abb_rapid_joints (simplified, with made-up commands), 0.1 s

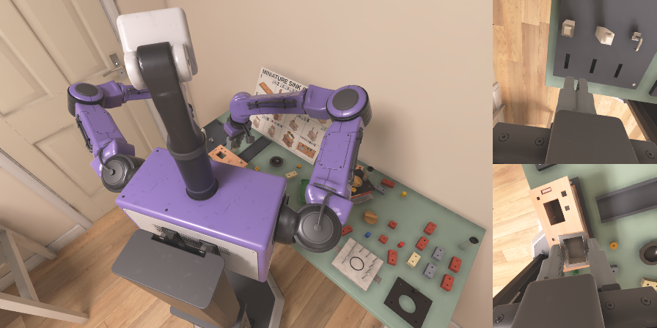R joints 116 9 67 100 -49 -64 40, 422 95 171, 4 25 -97, 85 -52 -9, 34. L joints 123 57 37 93 -51 -77 21, 521 377 94, 0 0 -100, -42 -91 0, 5. Torso joints 800. Base. Camera -181 -202 865, 58 24 -78, 33 -94 -5
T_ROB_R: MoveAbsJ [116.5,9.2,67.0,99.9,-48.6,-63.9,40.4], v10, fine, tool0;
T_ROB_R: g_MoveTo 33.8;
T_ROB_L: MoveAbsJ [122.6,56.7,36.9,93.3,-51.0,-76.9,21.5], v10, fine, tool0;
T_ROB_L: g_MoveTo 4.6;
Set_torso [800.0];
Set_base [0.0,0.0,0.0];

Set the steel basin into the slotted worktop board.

T_ROB_R: MoveAbsJ [111.5,1.1,68.9,91.3,-48.6,-64.2,35.7], v400, fine, tool0;
T_ROB_R: g_MoveTo 23.8;
T_ROB_L: MoveAbsJ [122.6,56.7,36.9,93.3,-50.9,-76.9,21.5], v10, fine, tool0;
T_ROB_L: g_MoveTo 7.3;
